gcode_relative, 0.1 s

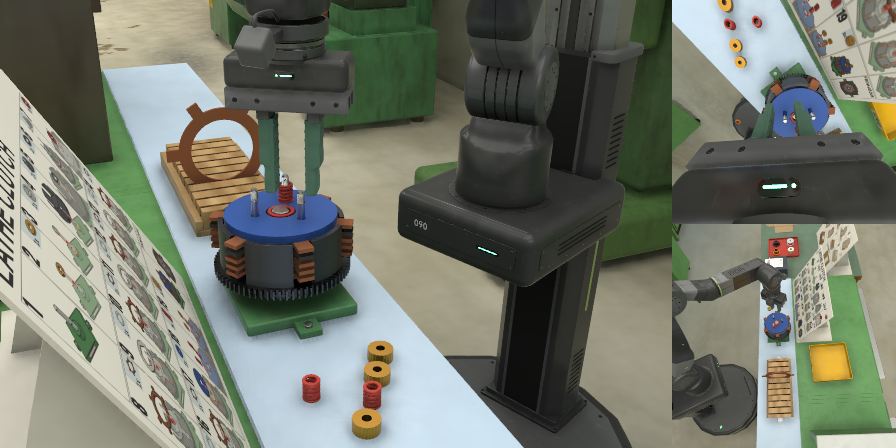R 591 98 161, 1 0 -100, 58 -81 0, 28. Base. Camera 1024 594 429, -64 -64 -43, -71 70 0

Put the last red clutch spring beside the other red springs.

G91 G1 X-11.9 Y-15.8 Z-1.1
